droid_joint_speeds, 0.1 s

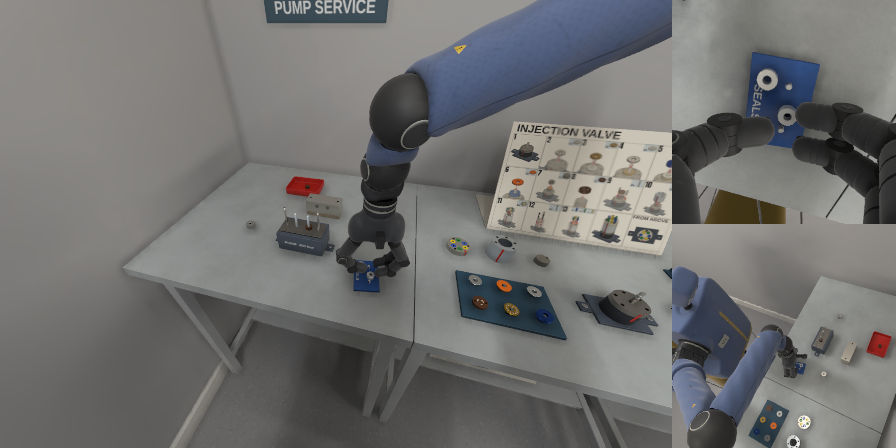R joints 130 26 -116 137 -59 19 -77, 502 -58 33, 0 0 -100, 9 -100 0, 15, tips 0 -19 159, 15 18 160, -15 18 160. Torso joints 504. Base. Head 3 40. Camera 140 1 479, 76 4 -65, 5 -100 0

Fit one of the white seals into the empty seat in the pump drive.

[-0.06, 0.00, -0.03, 0.00, 0.00, -0.07, -0.02, 0.90, 0.000, 0.000, 0.000, 0.000, 0.000, 0.000, 0.000, 0.000, 0.000, -0.002, 0.000, 0.000, 0.00, 0.00, 0.00]
